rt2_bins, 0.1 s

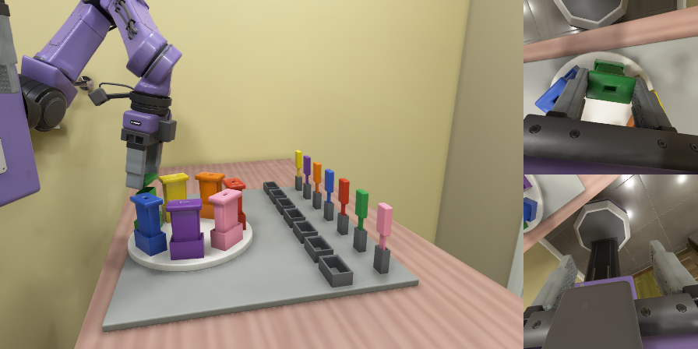R 334 -130 1177, 0 0 -100, 0 -100 0, 94. L 342 168 1006, -21 -1 -98, -3 100 0, 54. Base. Camera 646 -385 1174, -14 95 -27, 99 14 -1

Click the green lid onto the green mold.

0 128 128 128 128 128 128 0 128 128 125 128 128 128 137 128 128 128
